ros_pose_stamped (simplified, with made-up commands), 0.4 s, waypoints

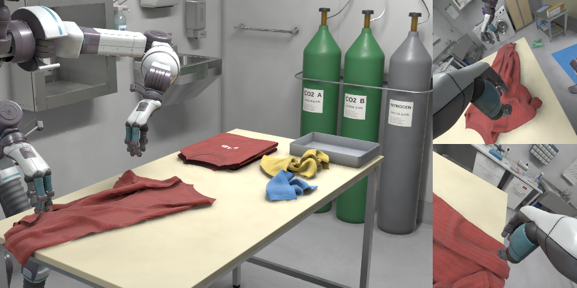R 600 -271 114, 1 -1 -100, 98 -21 1, 32, tips 21 32 153, 29 84 155, 6 84 155. L 521 216 133, -1 0 -100, -26 96 0, 33, tips 21 -31 153, 30 -85 155, 6 -85 155. Base. Camera 1918 -1256 764, -56 77 -29, 81 59 0
right_pose: {position: {x: 0.6001, y: -0.2711, z: 0.1142}, orientation: {x: 0.779, y: 0.628, z: 0.002, w: 0.005}}
right_gripper: {position: 0.0320}
right_thumb: {thumb_x: 0.0214, thumb_y: 0.0318, thumb_z: 0.1533}
right_index: {index_x: 0.0295, index_y: 0.0844, index_z: 0.1550}
right_middle: {middle_x: 0.0058, middle_y: 0.0839, middle_z: 0.1545}
left_pose: {position: {x: 0.5210, y: 0.2158, z: 0.1328}, orientation: {x: 0.133, y: -0.991, z: 0.001, w: 0.004}}
left_gripper: {position: 0.0331}
left_thumb: {thumb_x: 0.0211, thumb_y: -0.0311, thumb_z: 0.1528}
left_index: {index_x: 0.0299, index_y: -0.0846, index_z: 0.1548}
left_middle: {middle_x: 0.0056, middle_y: -0.0847, middle_z: 0.1548}
base: {forward: 0.0000, left: 0.0000, turn_left: 0.000}

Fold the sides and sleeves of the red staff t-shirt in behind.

right_pose: {position: {x: 0.6141, y: -0.2768, z: 0.0977}, orientation: {x: 0.787, y: 0.618, z: 0.000, w: 0.005}}
right_gripper: {position: 0.0322}
right_thumb: {thumb_x: 0.0215, thumb_y: 0.0314, thumb_z: 0.1533}
right_index: {index_x: 0.0294, index_y: 0.0846, index_z: 0.1550}
right_middle: {middle_x: 0.0058, middle_y: 0.0840, middle_z: 0.1550}
left_pose: {position: {x: 0.6657, y: 0.2086, z: 0.1326}, orientation: {x: 0.352, y: -0.936, z: 0.000, w: 0.003}}
left_gripper: {position: 0.0334}
left_thumb: {thumb_x: 0.0210, thumb_y: -0.0312, thumb_z: 0.1528}
left_index: {index_x: 0.0298, index_y: -0.0852, index_z: 0.1540}
